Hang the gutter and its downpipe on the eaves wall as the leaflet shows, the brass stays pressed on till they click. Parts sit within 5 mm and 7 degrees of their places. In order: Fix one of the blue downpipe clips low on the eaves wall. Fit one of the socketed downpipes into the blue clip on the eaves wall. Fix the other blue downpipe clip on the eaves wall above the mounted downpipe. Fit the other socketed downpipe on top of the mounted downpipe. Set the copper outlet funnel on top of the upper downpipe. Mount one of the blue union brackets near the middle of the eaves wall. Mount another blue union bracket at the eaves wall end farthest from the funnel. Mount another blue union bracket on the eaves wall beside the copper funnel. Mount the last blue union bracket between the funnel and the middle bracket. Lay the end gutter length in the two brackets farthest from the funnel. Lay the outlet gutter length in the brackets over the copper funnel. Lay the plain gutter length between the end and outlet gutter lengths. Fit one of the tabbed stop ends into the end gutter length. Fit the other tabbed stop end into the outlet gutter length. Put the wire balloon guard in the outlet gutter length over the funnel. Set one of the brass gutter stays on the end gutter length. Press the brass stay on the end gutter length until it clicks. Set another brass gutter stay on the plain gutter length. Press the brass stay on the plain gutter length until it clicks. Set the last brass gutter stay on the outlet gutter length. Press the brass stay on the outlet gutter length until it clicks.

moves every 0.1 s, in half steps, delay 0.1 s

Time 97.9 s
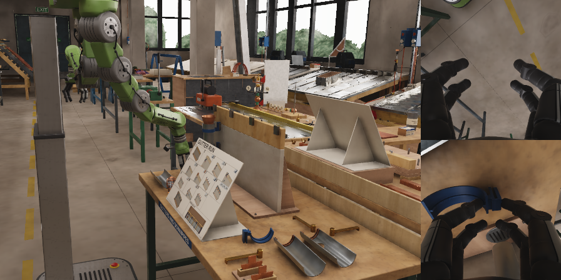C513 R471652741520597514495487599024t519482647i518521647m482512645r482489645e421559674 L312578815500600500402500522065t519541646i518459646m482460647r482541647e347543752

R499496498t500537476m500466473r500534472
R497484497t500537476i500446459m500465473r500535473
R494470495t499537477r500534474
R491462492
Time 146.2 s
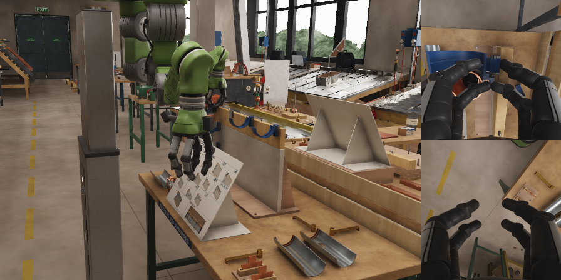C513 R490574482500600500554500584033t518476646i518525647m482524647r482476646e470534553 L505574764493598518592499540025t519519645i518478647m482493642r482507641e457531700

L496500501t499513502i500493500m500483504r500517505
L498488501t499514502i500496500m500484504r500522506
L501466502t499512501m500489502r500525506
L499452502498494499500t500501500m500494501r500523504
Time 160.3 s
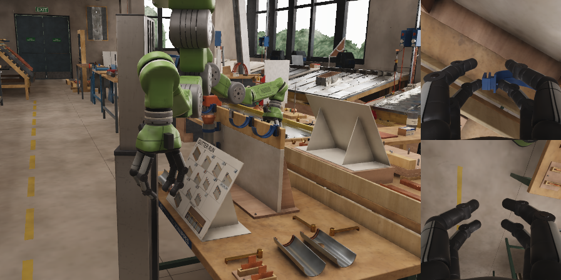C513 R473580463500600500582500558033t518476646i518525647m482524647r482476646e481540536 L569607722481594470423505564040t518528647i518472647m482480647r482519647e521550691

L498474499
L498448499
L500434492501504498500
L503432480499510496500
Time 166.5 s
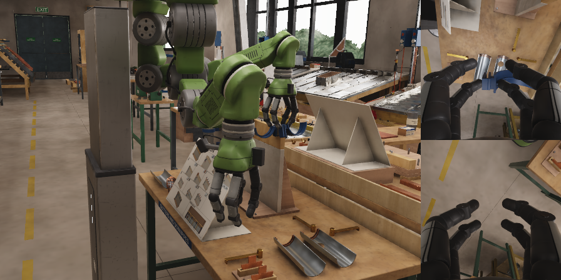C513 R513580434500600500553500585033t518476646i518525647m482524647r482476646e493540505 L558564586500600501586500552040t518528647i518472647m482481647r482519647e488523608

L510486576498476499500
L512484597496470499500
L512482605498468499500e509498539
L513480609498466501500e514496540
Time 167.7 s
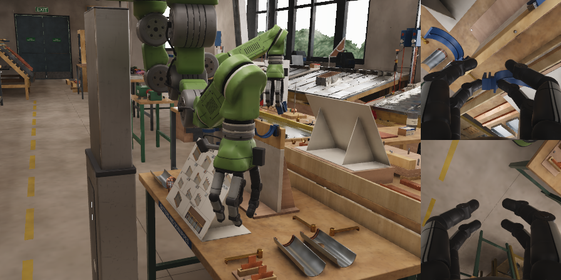C513 R513580433500600500553500585033t518476646i518525647m482524647r482476646e493540504 L562555652502600494529505596040t518528647i518472647m482481647r482519647e492519633

L452498600497464503500
L445502597497464503500
L440504593497466503500
L435504590497464503500
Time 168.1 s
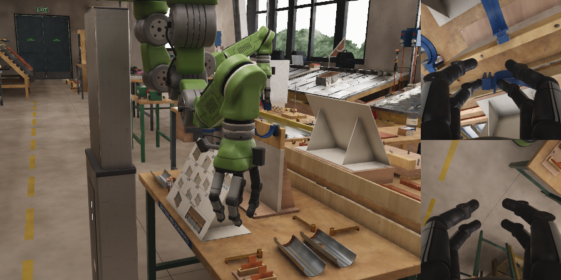C513 R513580433500600500553500585033t518476646i518525647m482524647r482476646e493540504 L552555674502600491501509600040t518528647i518472647m482481647r482519647e489518642

L427504586497462505500
L424504583497462505500
L421502578497460505500
L417502572496456507500
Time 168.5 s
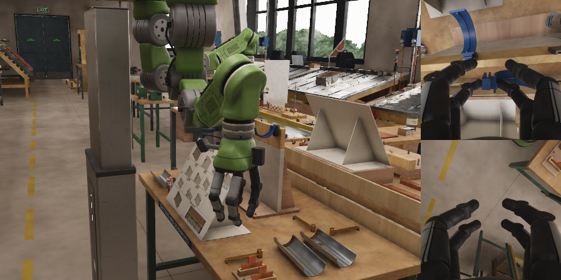C513 R513580433500600500553500585033t518476646i518525647m482524647r482476646e493540504 L537556693502599488472512595040t518528647i518472647m482481647r482519647e482518650

L417506564496456507500
L416512556496458507500
L425528541496462507500
L433544528496464507500
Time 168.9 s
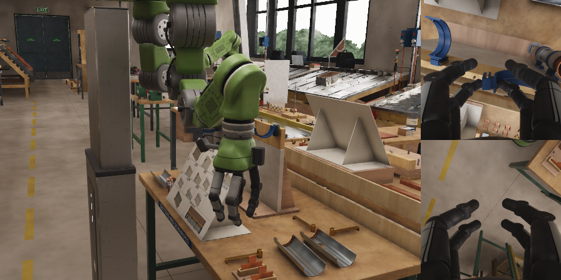C513 R513580434500600500553500585033t518476646i518525647m482524647r482476646e493540504 L519559706501599485442513581040t518528647i518472647m482481647r482519647e475516655

L441564519496464507500
L445580512497466509500e477548499
L452594506496468507500
L459600502498470507500e481552491
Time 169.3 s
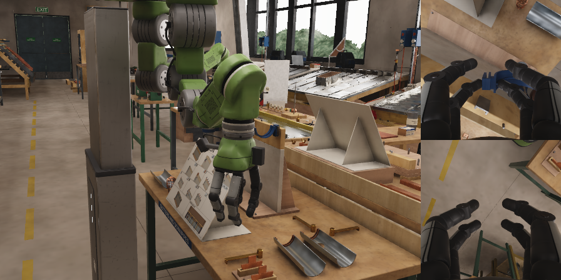C513 R513580434500600500553500585033t518476646i518525647m482524647r482476646e493540504 L507574710500598481423511562040t518528647i518472647m482481647r482519647e470525657

L463602496498474507500
L467602493497476505500
L470604490497476505500
L472604491497476505500
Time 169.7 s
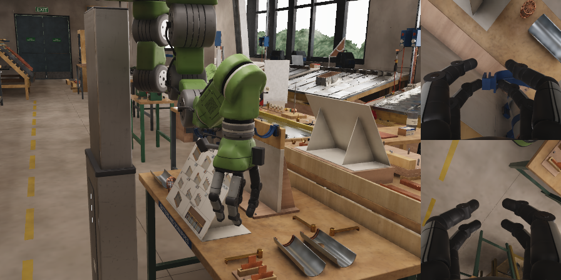C513 R513580434500600500553500585033t518476646i518525647m482524647r482476646e493540504 L499597710499598478411509545040t518528647i518472647m482481647r482519647e466538655

L472606491497476505500
L474604489499478504500
L474604489500478506500
L474602491498478507500
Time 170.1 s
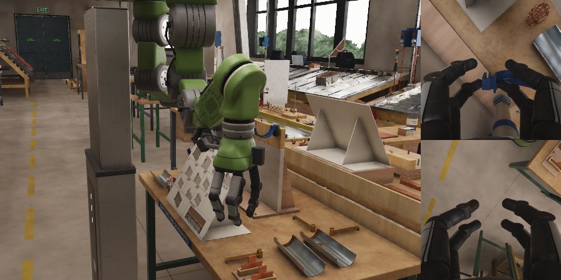C513 R513580434500600500553500585033t518476646i518525647m482524647r482476646e493540504 L494621707499597476404506528040t518528647i518472647m482481647r482519647e463550653

L476602490497480505500
L479596492499482504500
L486576494
L495556497502496501500
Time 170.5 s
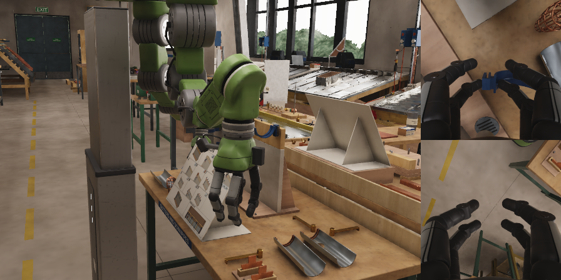C513 R513580434500600500553500585033t518476646i518525647m482524647r482476646e493540504 L489643706498596473401502514040t518528647i518472647m482481647r482519647e462557655

L498528499
L499506498
hold
hold
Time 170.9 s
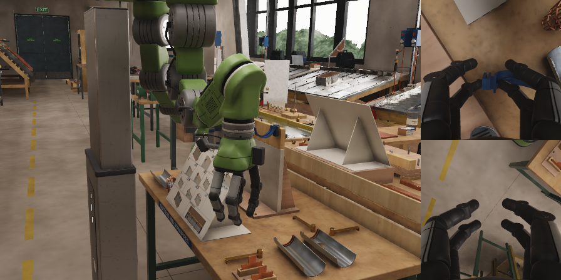C513 R513580434500600500553500585033t518476646i518525647m482524647r482476646e493540504 L489648705498597474401501513040t518528647i518472647m482481647r482519647e463559656

L498500501
L501504502
L503506503498500499500
L503508503
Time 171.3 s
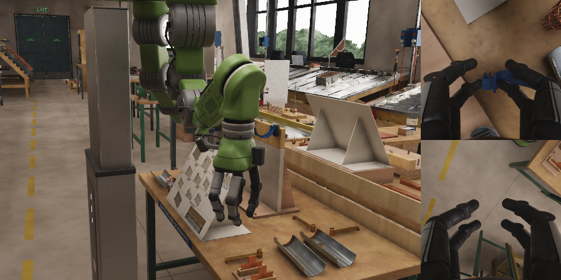C513 R513580434500600500553500585033t518476646i518525647m482524647r482476646e493540504 L489649706498597474401502513040t518528647i518472647m482481647r482519647e463559656

L501508504
L500510500
L500510500
L498508499
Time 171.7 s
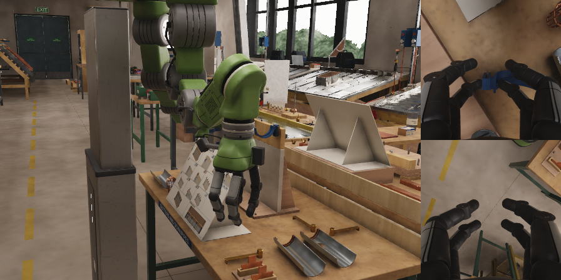C513 R513580434500600500553500585033t518476646i518525647m482524647r482476646e493540504 L490651706498596473401502513040t518528647i518472647m482481647r482519647e464558658

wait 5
L500500500
hold
L499500498
hold
hold
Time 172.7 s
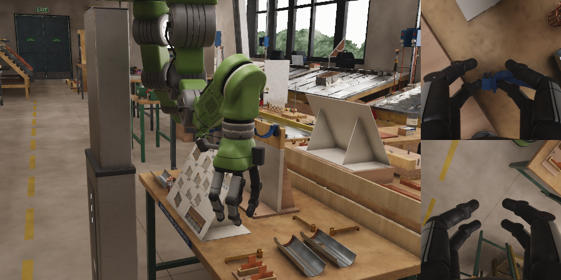C513 R513580434500600500553500585033t518476646i518525647m482524647r482476646e493540504 L490652706499596473401502513040t518528647i518472647m482481647r482519647e464558659

Lm500512496r500487496
L498498501m500504499r500496499
L498486501t500501500i500499500m500499500r500501500
L500472500t500502500i500498500m500499500r500501500
L500464500t500503500i500497500m500498500r500501500
L499466498m500498500r500502500
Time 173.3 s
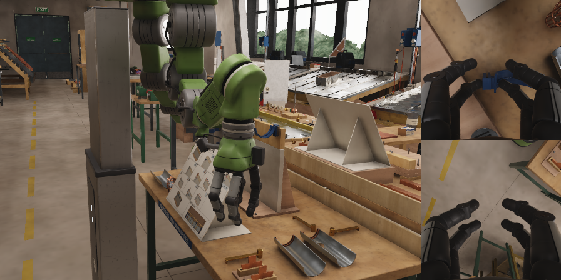C513 R513580434500600500553500585033t518476646i518525647m482524647r482476646e493540504 L490649706499596473401502513041t518529647i518471647m482479647r482521648e463558657

L498480499t500499500i500499500m500497500
Lt500498500i500502500m500493499r500507499
Lt500497500m500494499
hold
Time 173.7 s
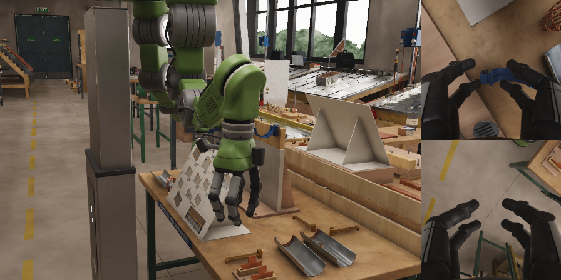C513 R513580433500600500553500585033t518476646i518525647m482524647r482476646e493540504 L489644706499596473401502513043t518529647i518470647m482476647r482523648e463558656

L498498501
L497484505506498498500
L498472513513498494500
L494472523523498487500
